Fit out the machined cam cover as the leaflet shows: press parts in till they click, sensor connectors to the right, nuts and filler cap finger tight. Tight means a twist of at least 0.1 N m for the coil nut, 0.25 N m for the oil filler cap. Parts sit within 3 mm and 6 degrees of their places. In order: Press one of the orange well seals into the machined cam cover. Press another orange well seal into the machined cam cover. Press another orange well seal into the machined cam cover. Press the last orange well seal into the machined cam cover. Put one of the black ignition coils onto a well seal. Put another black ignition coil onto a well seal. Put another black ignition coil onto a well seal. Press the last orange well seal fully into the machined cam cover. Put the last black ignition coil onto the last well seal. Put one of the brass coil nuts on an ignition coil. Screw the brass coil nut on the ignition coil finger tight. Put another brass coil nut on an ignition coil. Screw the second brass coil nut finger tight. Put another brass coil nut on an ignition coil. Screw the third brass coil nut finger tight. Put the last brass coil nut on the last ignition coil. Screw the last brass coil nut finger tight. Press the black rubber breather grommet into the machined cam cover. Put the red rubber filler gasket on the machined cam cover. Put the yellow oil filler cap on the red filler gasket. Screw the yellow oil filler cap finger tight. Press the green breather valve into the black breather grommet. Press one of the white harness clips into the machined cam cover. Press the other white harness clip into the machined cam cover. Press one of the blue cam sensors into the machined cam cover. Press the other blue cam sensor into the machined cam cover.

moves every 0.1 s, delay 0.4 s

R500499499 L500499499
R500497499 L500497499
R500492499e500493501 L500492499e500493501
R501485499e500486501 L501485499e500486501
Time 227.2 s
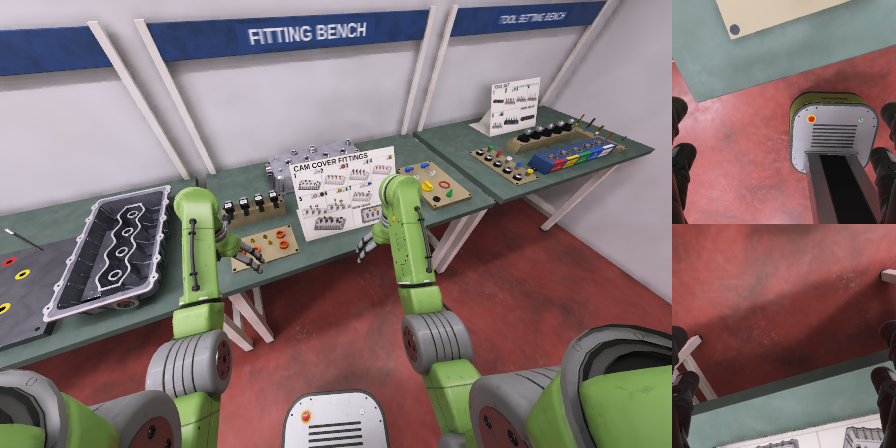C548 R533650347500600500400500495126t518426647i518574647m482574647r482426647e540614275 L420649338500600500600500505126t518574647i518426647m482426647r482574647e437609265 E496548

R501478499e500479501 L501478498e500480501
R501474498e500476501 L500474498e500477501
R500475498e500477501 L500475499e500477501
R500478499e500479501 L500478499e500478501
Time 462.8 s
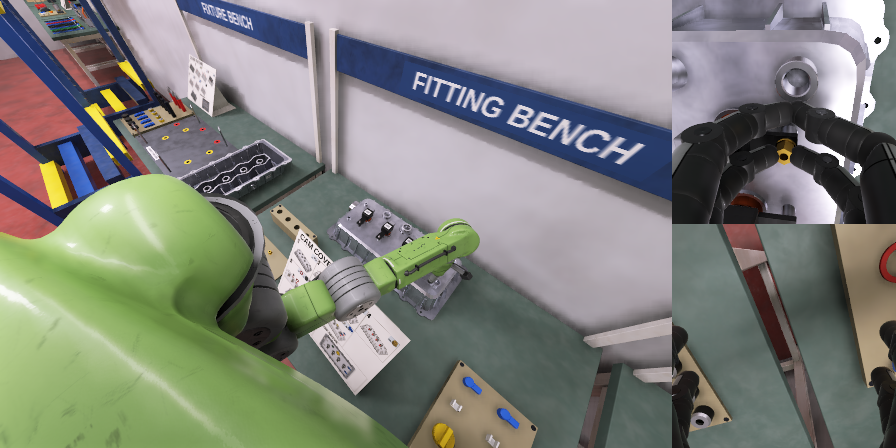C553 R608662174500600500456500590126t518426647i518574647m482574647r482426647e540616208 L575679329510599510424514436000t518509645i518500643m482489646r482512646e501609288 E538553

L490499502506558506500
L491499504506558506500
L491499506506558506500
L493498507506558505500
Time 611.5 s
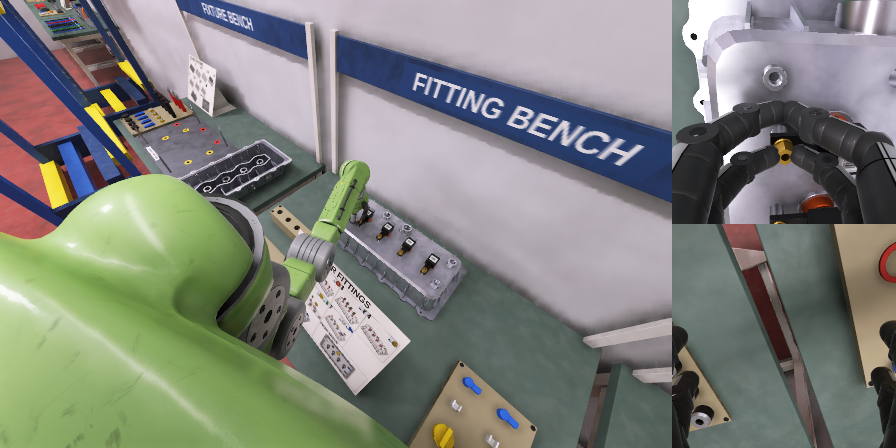C553 R608662174500600500456500590126t518426647i518574647m482574647r482426647e540615207 L517679389510599509572486568000t519505645i518495645m482490645r482512647e481620312 E538553

Lt500500499i500504497m500508497r500489495
Lt500510501i500490501m500495501r500502499
Lt500510502i500489502m500494502r500504500
Li500490502m500494501r500504499
Lm500496501
Lm500499500r500503500
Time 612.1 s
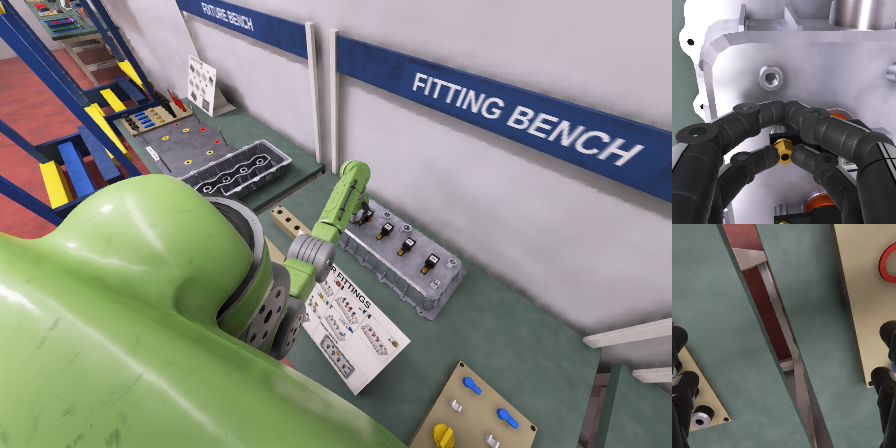C553 R608662174500600500456500590126t518426647i518574647m482574647r482426647e540615207 L517679389510599510573486567000t519506645i518495645m482489645r482513647e481620311 E538553

L499500499499496500500
L497501496497475498500
L496501493495453495500r500503501
L496501491495444494500
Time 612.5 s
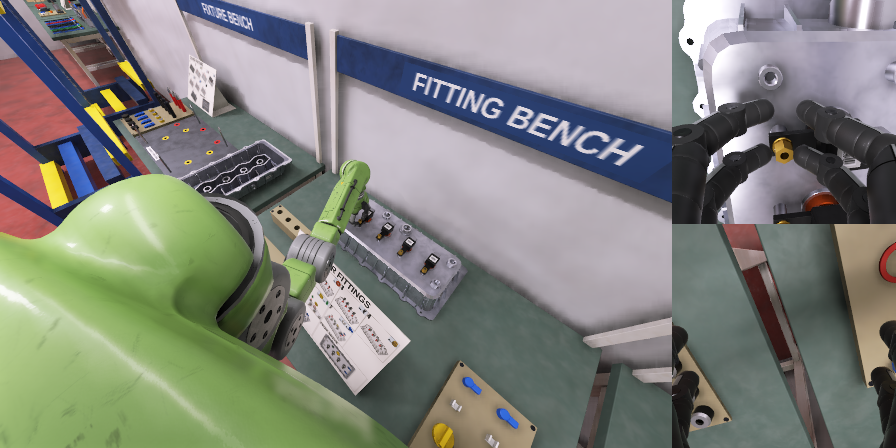C553 R608662174500600500456500590126t518426647i518574647m482574647r482426647e540615208 L517679389510599510573485567015t518516647i518485646m482483647r482515646e481620312 E538553

L497500491494443495500
L500500491494442495500r500499500
L502500491494442494500e500498494
L504500491494442494500e500499495
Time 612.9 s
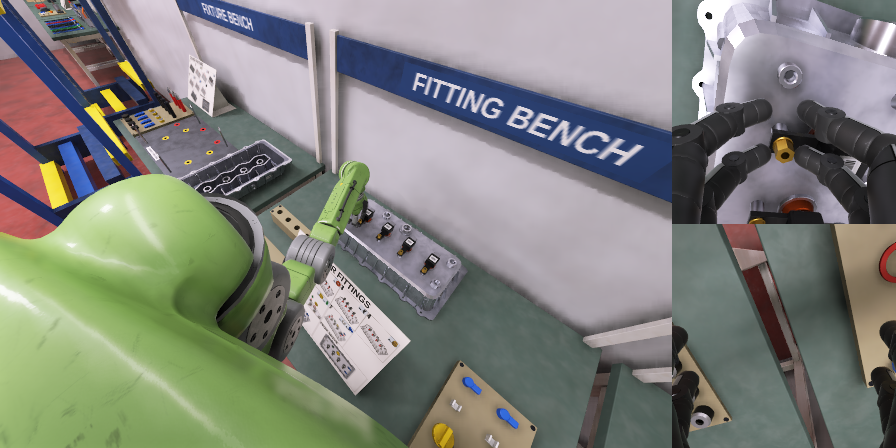C553 R608663174500600500456500590126t518426647i518574647m482574647r482426647e540615208 L516679387510599510543487589016t519516647i518484646m482483647r482516646e480620310 E538553

L506499492494442494500r500499500
L507500494494442494500
L507499496494442494500
L507498498494442494500
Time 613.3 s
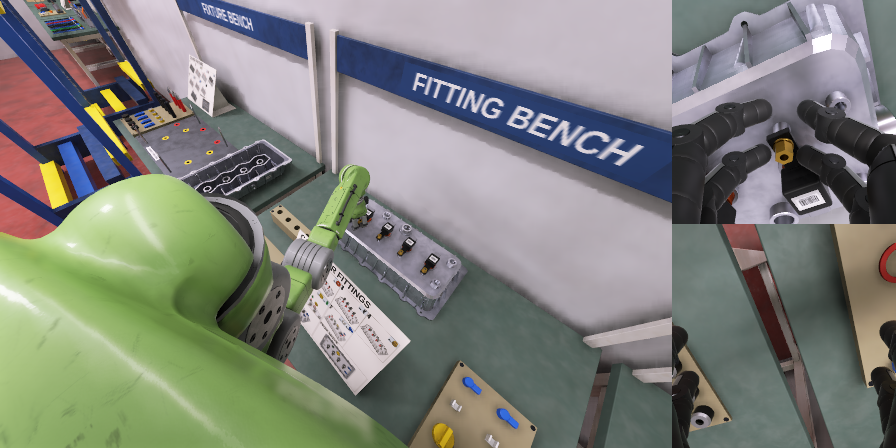C553 R608663174500600500456500590126t518426647i518574647m482574647r482426647e540615208 L516680384510599510457495590016t518516647i518484646m482483647r482517646e479619307 E538553

L508498500494441494500
L508498502494442494500
L507498503495446494500t500497500i500502500m500503500r500498500
L504499502497467496500t500494500i500504500m500505500r500495500
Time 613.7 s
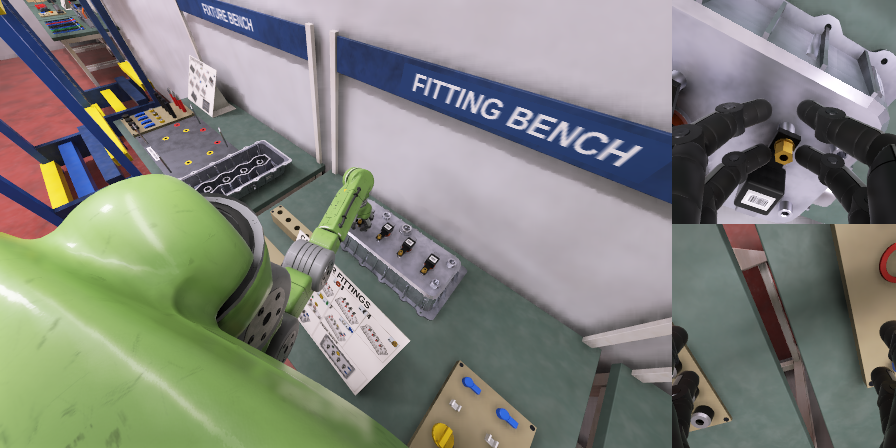C553 R608663174500600500456500590126t518426647i518574647m482574647r482426647e540615208 L519680381510599510403507524016t518516647i518484646m482483647r482517646e480616305 E538553

L501499500498489499500i500504500
Lt500494500i500505500m500499500r500495500
L499500499500500500500t500494500i500505500m500499500r500500499
Lt500494500i500505500r500500499
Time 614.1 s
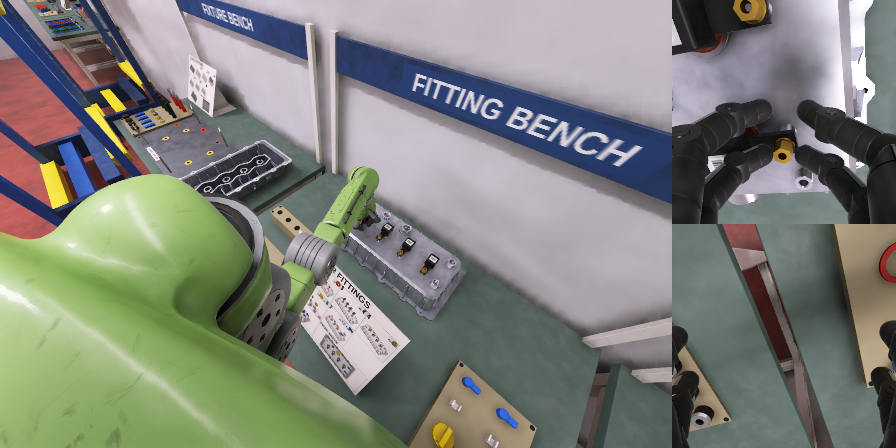C553 R608663174500600500456500590126t518426647i518574647m482574647r482426647e540615208 L523680382510599510420514441015t518515647i518484646m482485646r482516646e482612307 E538553

Li500505500
L499500500i500505500
L498500499501504500500t500496498i500505498m500506498r500495499
L496500497503525502500t500488493i500516491m500517492r500484493
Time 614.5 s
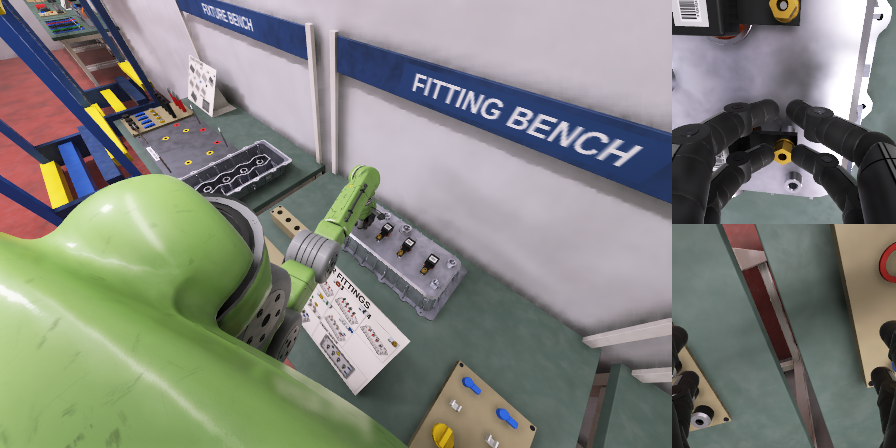C553 R608663174500600500456500590126t518426647i518574647m482574647r482426647e540615207 L523680382510599509427513433002t519508647i518489646m482486647r482513647e482611308 E538553

L493501496504547505500t500479488i500527483m500529485r500473486
L491500497505556506500t500475484i500533477m500535479r500467480
L490500498506557505500r500467480
L490500500506558505500
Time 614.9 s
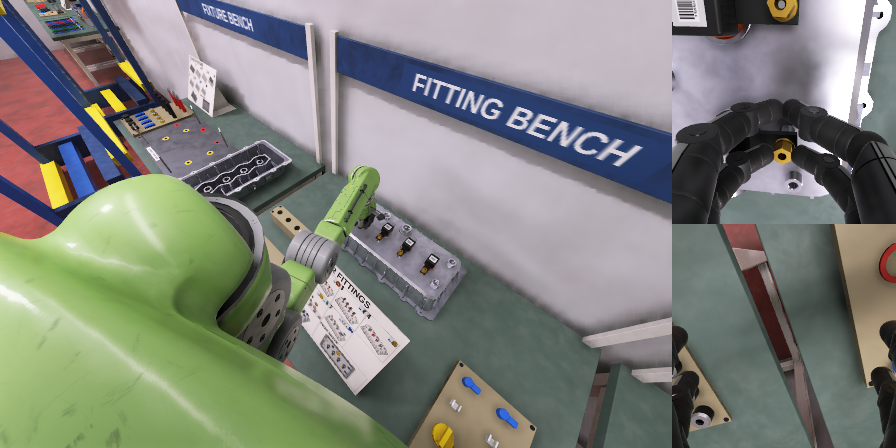C553 R608663174500600500456500590126t518426647i518574647m482574647r482426647e540615208 L523680382510599510425514435000t519505647i518492647m482486647r482513646e482612308 E538553

L491499502506559506500t500477485
L492499504506559506500
L493499505506558506500
L495498506506558506500
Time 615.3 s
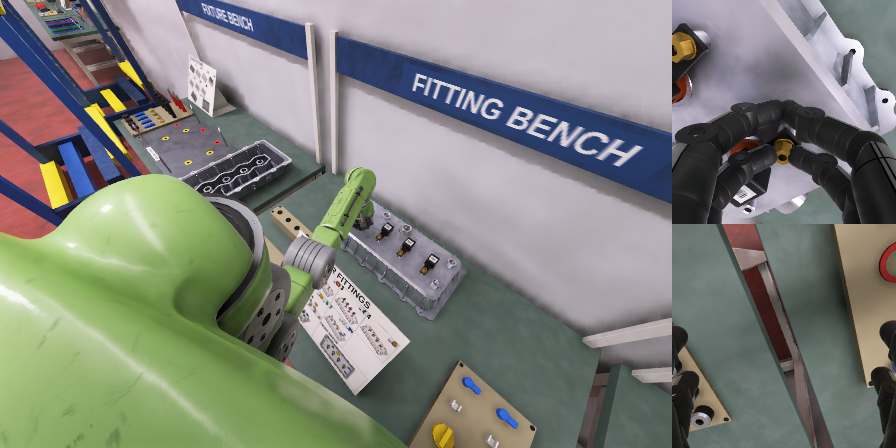C553 R608663174500600500456500590126t518426647i518574647m482574647r482426647e540615207 L520680381510599509401509508000t519503646i518493646m482488646r482511645e480615306 E538553

L496498507507558506500
L498498508507558506500
L500498508506558506500
L502498507506559505500m500532481r500466479
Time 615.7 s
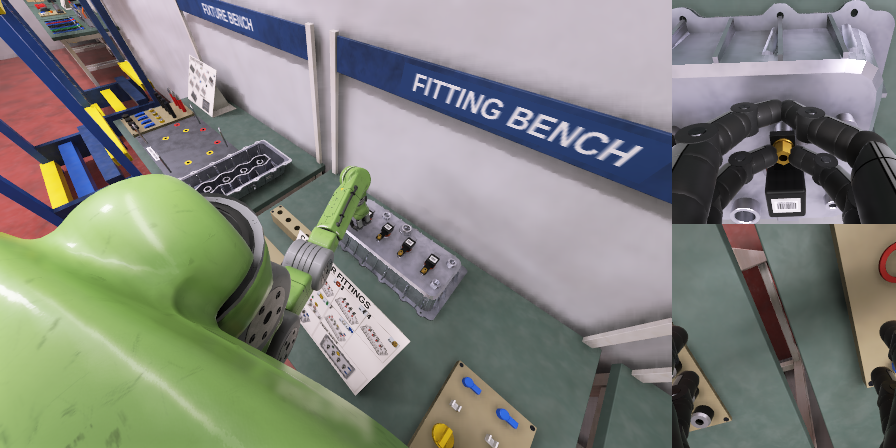C553 R608663174500600500456500590126t518426647i518574647m482574647r482426647e540615207 L517681383510599509444498583000t519503646i518493646m482489645r482511646e479618307 E538553

L504498506506554505500i500532478m500531481r500466479
L503498503504533503500t500485491i500524486m500523488r500474486
L501498500502512501500t500501497i500506496m500507497r500490495
Lt500512501i500492501m500495502r500502500
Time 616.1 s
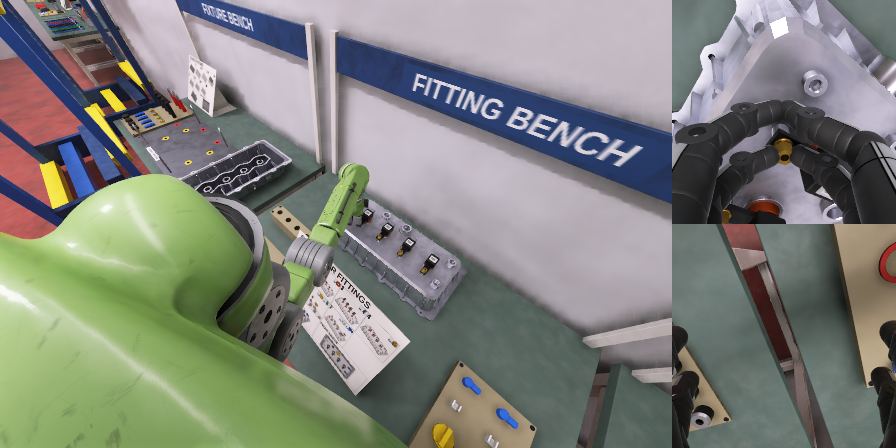C553 R608663174500600500456500590126t518426647i518574647m482574647r482426647e540615207 L516680387510599509529488595000t519503646i518493646m482490645r482512646e480620310 E538553

Lt500512501i500490501m500494502r500504500
Lm500494502
L499500499r500503500
Lm500499500
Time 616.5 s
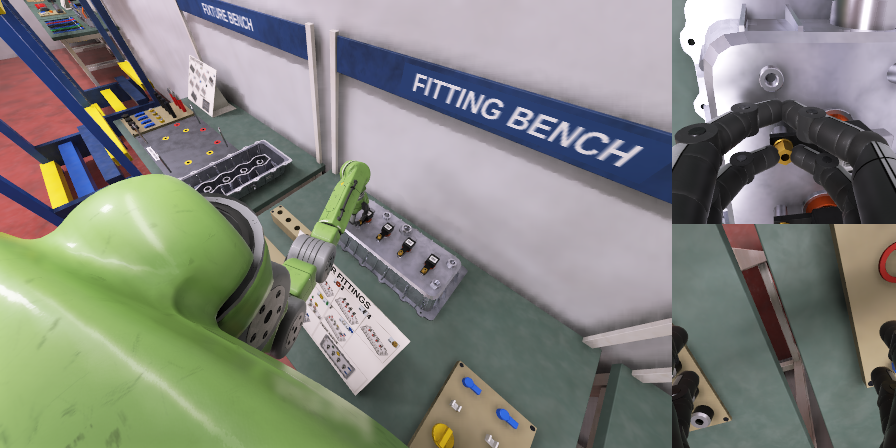C553 R608663174500600500456500590126t518426647i518574647m482574647r482426647e540615207 L517680389510599510574486566000t519504646i518494646m482490645r482513647e481621311 E538553

L499500499499496499500
L497500496497475497500
L496501493495453496500
L496501492495443495500r500502501
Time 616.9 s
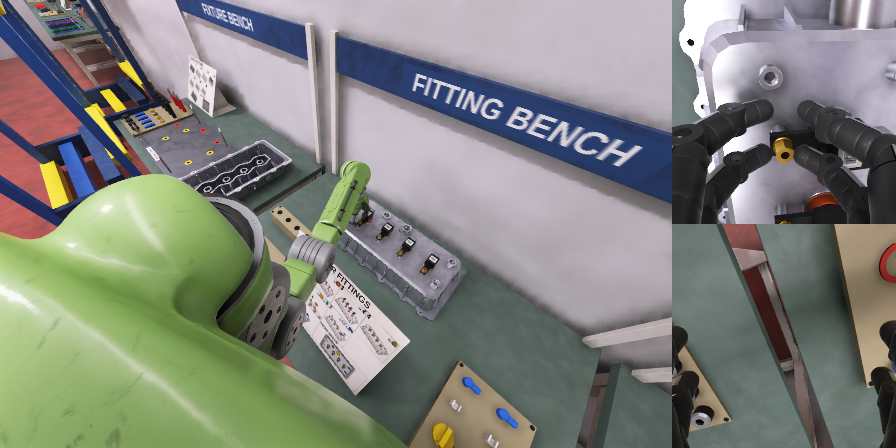C553 R608663174500600500456500590126t518426647i518574647m482574647r482426647e540615208 L517680389510599510574486566016t519516647i518484646m482483647r482515646e481621312 E538553

L498501491495442494500
L500500490494442494500r500500501
L502500491494442494500r500499500
L504500492494442494500
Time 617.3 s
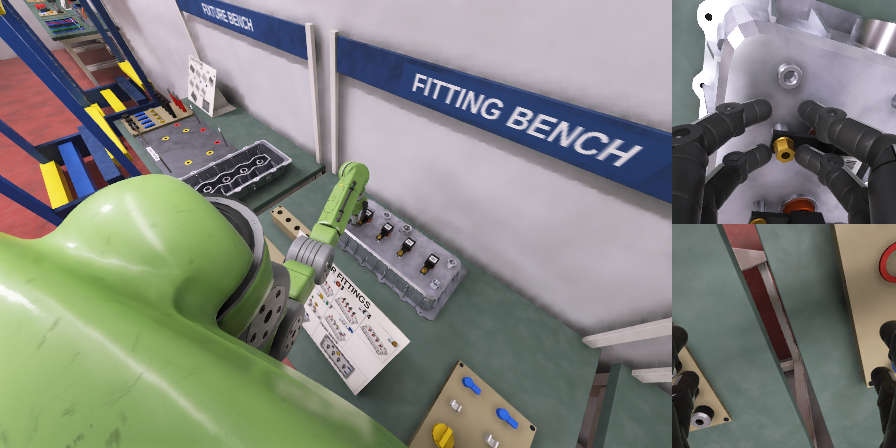C553 R608663174500600500456500590126t518426647i518574647m482574647r482426647e540615207 L516680387510599510544487589016t519516647i518484647m482484647r482516646e480621310 E538553

L505499492493442494500
L506499494494442494500
L507499496494442494500
L508499498494442494500
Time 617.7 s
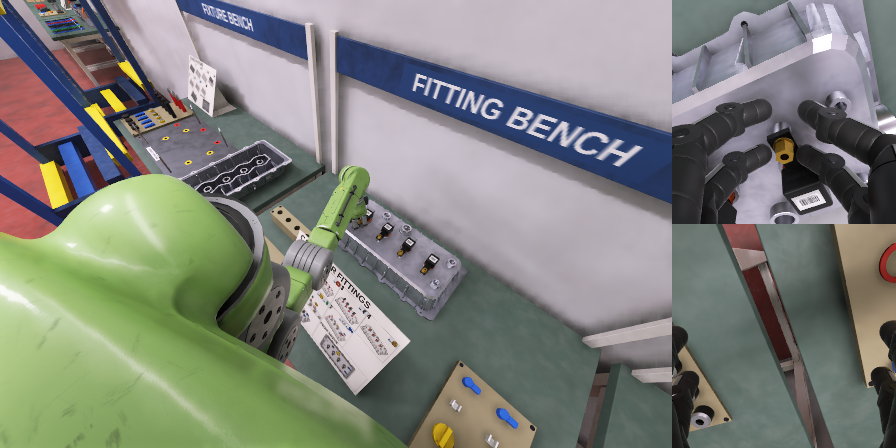C553 R608663174500600500456500590126t518426647i518574647m482574647r482426647e540615208 L516680384510599510458495590016t518516647i518484647m482484647r482517647e479619307 E538553

L509498500494442494500
L508498501494442494500
L507498503495446494500t500497500i500503500m500503500r500496500
L503499502497467497500t500495500i500505500m500504500r500494499
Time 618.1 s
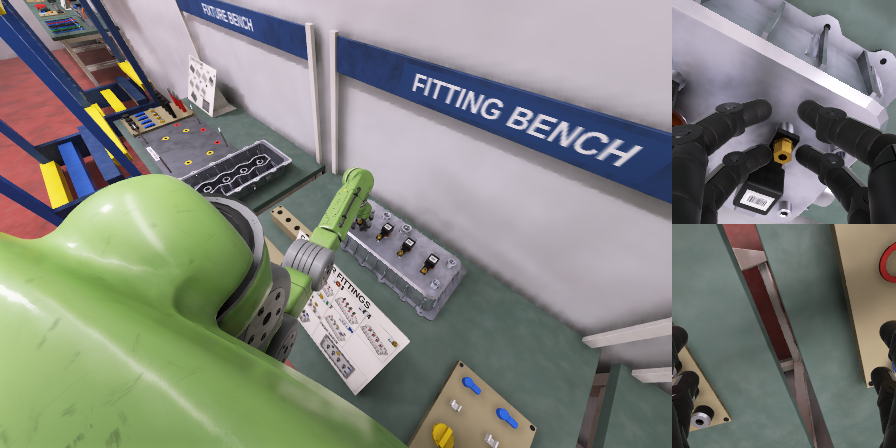C553 R608663174500600500456500590126t518426647i518574647m482574647r482426647e540615208 L519680381510599510403507524016t518516647i518484647m482484647r482517647e480616305 E538553

L500499501499488499500t500495500i500505500m500499500r500494499
Lt500495500i500505500r500494500
Lt500495500i500505500r500499500
Lt500495500i500505500
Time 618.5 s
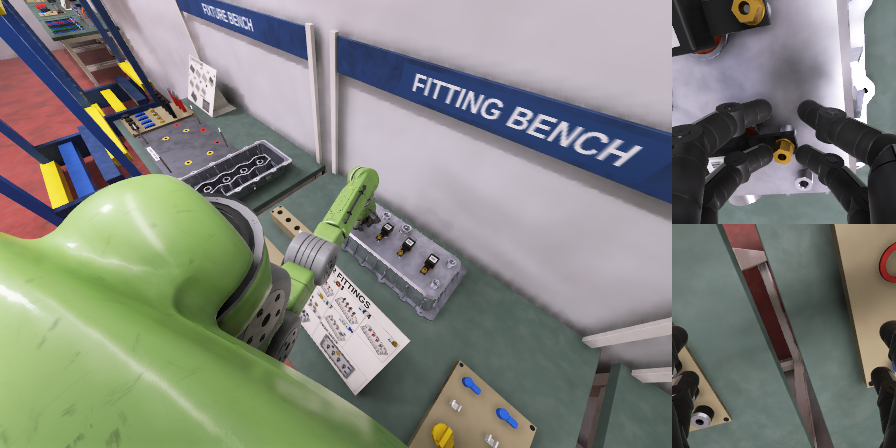C553 R608663174500600500456500590126t518426647i518574647m482574647r482426647e540615208 L523680382510599510420514442015t518516647i518484647m482485646r482516647e482612307 E538553

Lt500495500i500505500r500501499
Lt500498499i500504498m500504499r500494498
L499500499500504500500t500491494i500514492m500515494r500482492
L496500497502525502500t500483489i500526483m500527486r500470484
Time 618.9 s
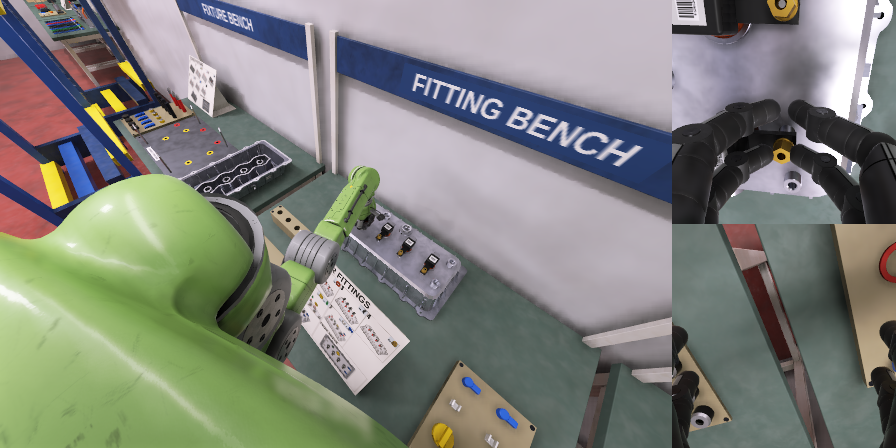C553 R608663174500600500456500590126t518426647i518574647m482574647r482426647e540615208 L523680382510599510427514433003t519509647i518490647m482485646r482512647e482611308 E538553

L493500496504547505500t500477486i500532478m500534480r500464478
L492500497506557506500r500465478
L491500498506558505500
L491499500506558505500
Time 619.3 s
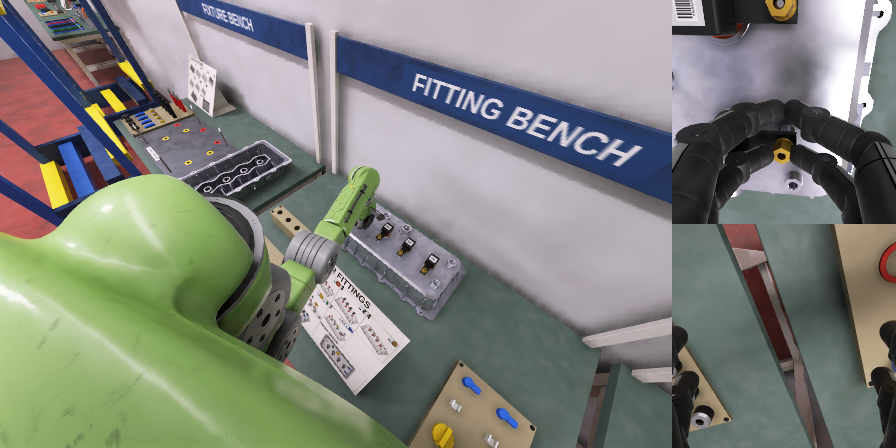C553 R608663174500600500456500590126t518426647i518574647m482574647r482426647e540615208 L523680382510599509425514435000t519506646i518494646m482486646r482511646e482611308 E538553

L492499502506558506500t500479487
L493499503506558506500
L494499505506558506500
L495499506506559506500
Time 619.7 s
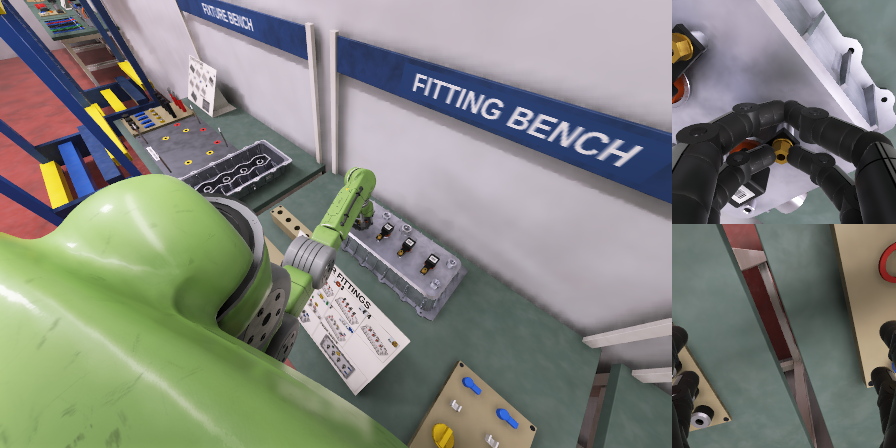C553 R608663174500600500456500590126t518426647i518574647m482574647r482426647e540615207 L520680381510599509401509509000t519504645i518495645m482487645r482510646e480615306 E538553

L496498506506559506500
L498498507506558506500m500531482r500464477
L500498507506558506500
L502498507506558505500
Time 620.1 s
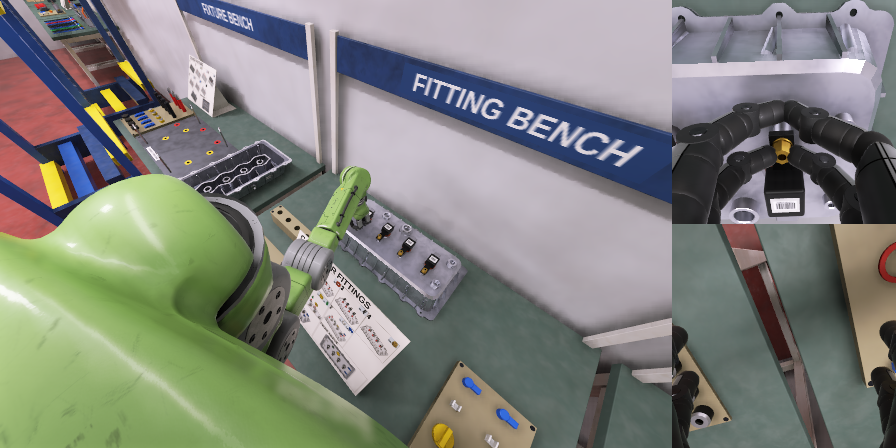C553 R608663174500600500456500590126t518426647i518574647m482574647r482426647e540615207 L517681383510599509444498583000t519505645i518495645m482488645r482510646e479618306 E538553

L503498506506554505500
L502498502504534503500
L500499500502512501500
hold
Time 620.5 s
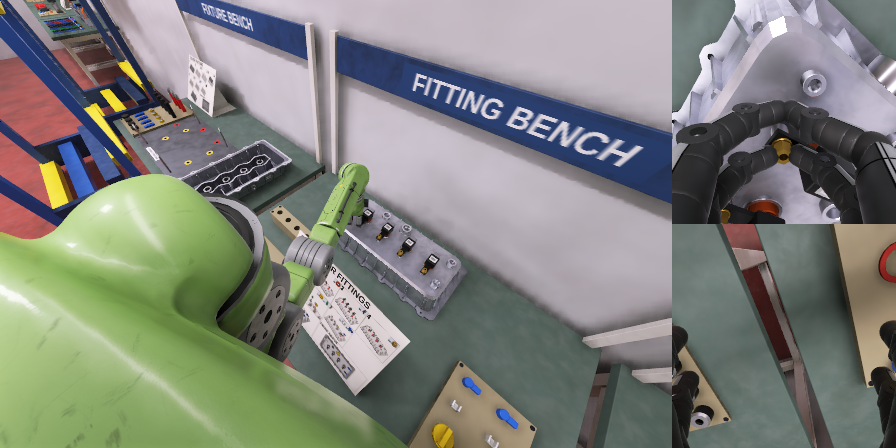C553 R608663174500600500456500590126t518426647i518574647m482574647r482426647e540615207 L516680387510599509530488595000t519505645i518495645m482489644r482511647e480620310 E538553

hold
hold
Lt500486492i500522487m500523489r500472484
Lt500500498i500504497m500508498r500490494
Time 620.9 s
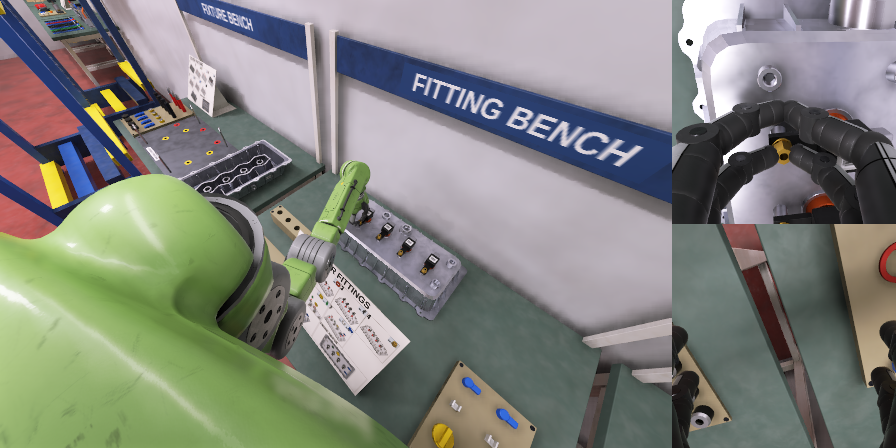C553 R608663174500600500456500590126t518426647i518574647m482574647r482426647e540615207 L517680389510599510574486566000t519505645i518495645m482489644r482511647e481621311 E538553

Lt500510501i500491501m500496502r500503499
Lt500510501i500489501m500494502r500504499
Lt500508502i500490502m500494502r500504499
hold
Lm500499500
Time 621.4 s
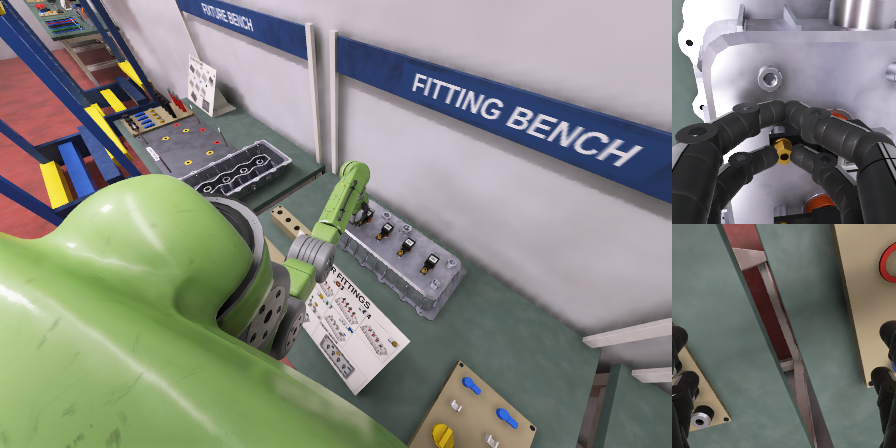C553 R608663174500600500456500590126t518426647i518574647m482574647r482426647e540615207 L517680389510599510573486566000t519507645i518495645m482489645r482513647e481621311 E538553

L500499499499496500500
L498500496497475498500r500502501
L496501493496453495500
L496501491495444494500r500503501
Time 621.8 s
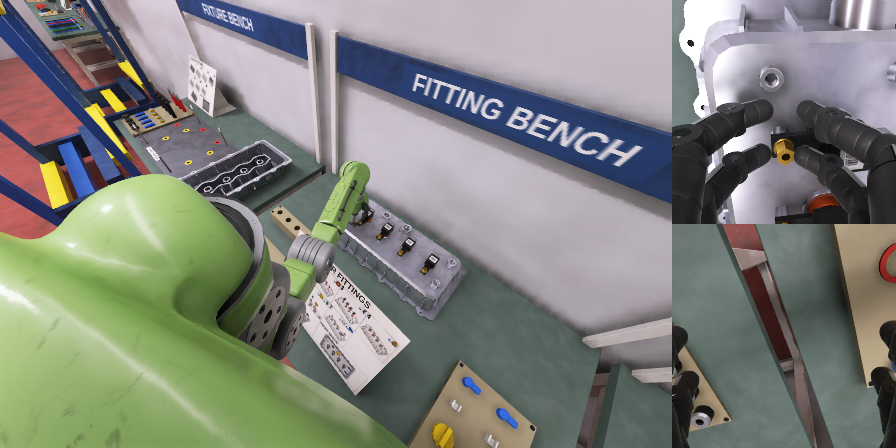C553 R608663174500600500456500590126t518426647i518574647m482574647r482426647e540615208 L517680389510599510573486566015t518516647i518484646m482483647r482516646e481621312 E538553

L497501491494442494500
L500500491494442494500r500500501
L502500491494442495500r500499500e500498495
L504500491493442495500r500498500
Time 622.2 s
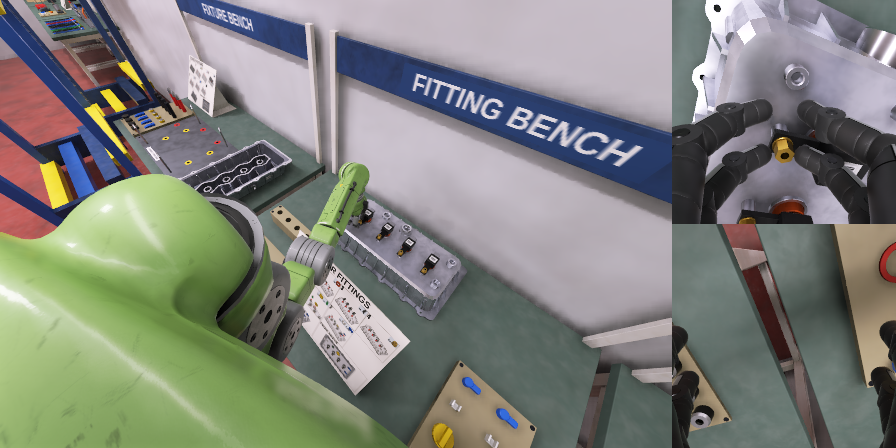C553 R608663174500600500456500590126t518426647i518574647m482574647r482426647e540615208 L516680387510599510534487593016t518516647i518484646m482483646r482517646e480620310 E538553

L505500492494442494500
L506499494494442494500
L507499496494442494500
L508498498494442494500
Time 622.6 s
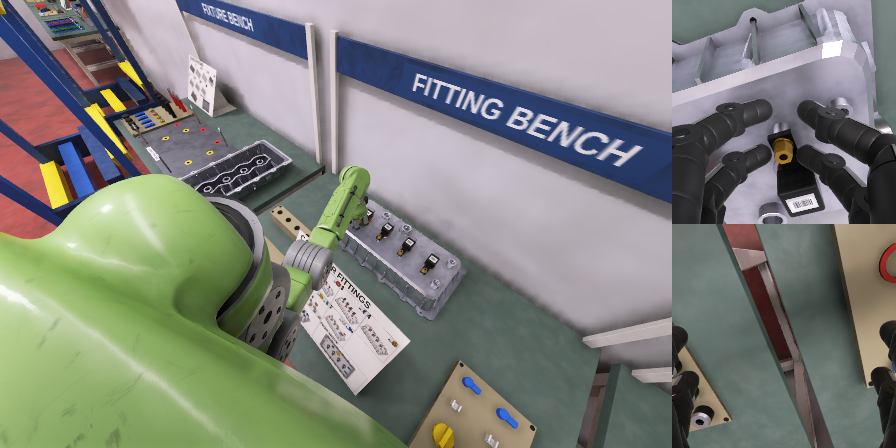C553 R608663174500600500456500590126t518426647i518574647m482574647r482426647e540615208 L517681383509599510448496585016t518516647i518484646m482483646r482517647e479619307 E538553

L509498499494442494500
L508498502495442494500
L507498503495446495500t500497500i500502500m500502500r500497500
L504499502497467496500t500495500i500504500m500504500r500495500
